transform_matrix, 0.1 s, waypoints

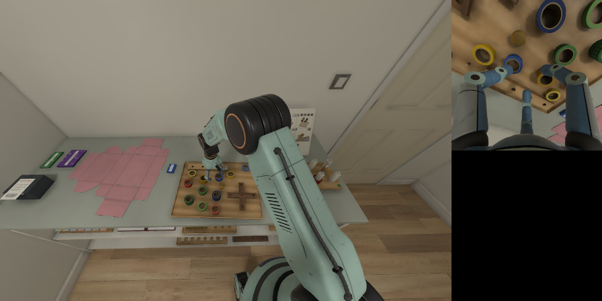R 507 205 86, 0 -1 -100, 7 100 -1, 54, tips 0 -35 146, 30 18 147, -30 18 147. Base. Head -8 48. Camera 47 200 766, 67 -9 -74, -13 -99 0
matrix: -0.998 0.070 -0.003 0.507 0.070 0.997 -0.010 0.205 0.002 -0.011 -1.000 0.086; gripper: 0.054; thumb: 0.000 -0.035 0.146; index: 0.030 0.018 0.147; middle: -0.030 0.018 0.147
base: 0.000 0.000 0.000
head: -0.132 0.832

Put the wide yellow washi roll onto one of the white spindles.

matrix: -0.999 0.054 0.006 0.516 0.054 0.999 -0.001 0.262 -0.006 0.000 -1.000 0.064
head: -0.120 0.832
